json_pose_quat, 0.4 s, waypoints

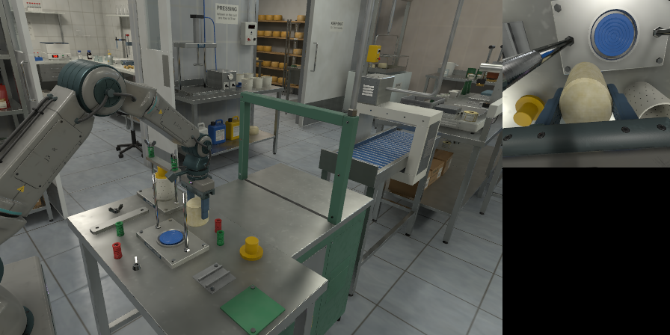R 600 190 126, 0 1 -100, -15 99 1, 58. Base. Camera 196 -613 663, 55 73 -40, 81 -59 4
{"arm": {"position": [0.600, 0.190, 0.126], "rotation": [0.001, 0.077, -0.997, -0.004], "gripper": 0.058}, "base": [0.000, 0.000, 0.000]}

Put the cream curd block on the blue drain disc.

{"arm": {"position": [0.557, 0.242, 0.105], "rotation": [0.001, 0.077, -0.997, -0.005], "gripper": 0.056}}
